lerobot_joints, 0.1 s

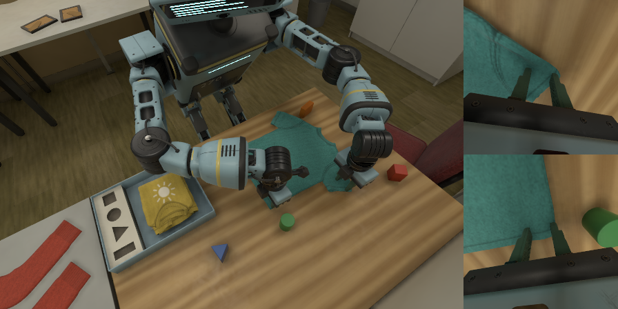R joints 125 23 -92 79 90 -87 -30, 604 -114 764, 0 0 -100, 100 -7 0, 33. L joints 124 10 -90 47 88 -89 -56, 686 119 764, 1 1 -100, 100 -6 0, 33. Torso joints 255. Base. Camera 813 -335 1456, -51 25 -83, 52 85 -6
{"right_j1.pos": 125.1, "right_j2.pos": 22.7, "right_j3.pos": -91.7, "right_j4.pos": 78.6, "right_j5.pos": 89.6, "right_j6.pos": -87.5, "right_j7.pos": -30.2, "right_grip.pos": 30, "left_j1.pos": 124.2, "left_j2.pos": 9.6, "left_j3.pos": -89.8, "left_j4.pos": 46.7, "left_j5.pos": 88.1, "left_j6.pos": -88.7, "left_j7.pos": -56.1, "left_grip.pos": 30, "t1.pos": 255.2, "forward.pos": 0.0, "left.pos": 0.0, "turn_left.pos": 0.0}

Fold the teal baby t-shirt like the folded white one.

{"right_j1.pos": 124.8, "right_j2.pos": 22.8, "right_j3.pos": -91.9, "right_j4.pos": 78.9, "right_j5.pos": 89.4, "right_j6.pos": -87.2, "right_j7.pos": -30.0, "right_grip.pos": 27, "left_j1.pos": 123.9, "left_j2.pos": 9.4, "left_j3.pos": -89.9, "left_j4.pos": 46.2, "left_j5.pos": 88.2, "left_j6.pos": -88.8, "left_j7.pos": -56.4, "left_grip.pos": 27, "t1.pos": 254.9, "forward.pos": 0.0, "left.pos": -0.1, "turn_left.pos": 0.0}
